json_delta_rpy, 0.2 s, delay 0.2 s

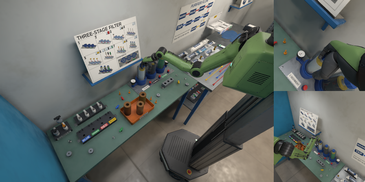R 643 -181 212, 0 0 -100, 100 -8 0, 32, tips 15 14 125, 17 78 126, 6 44 74, -10 40 66. Base. Camera 323 688 1010, 26 -58 -77, -89 -45 3

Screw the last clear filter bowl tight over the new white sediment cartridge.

{"arm": {"position": {"x": 20.9, "y": -14.1, "z": 0.0}, "rotation": {"roll": 0.0, "pitch": 0.0, "yaw": -1.9}, "grip": 0.35}, "base": {"forward": -0.1, "left": 0.0, "turn_left": -0.1}}
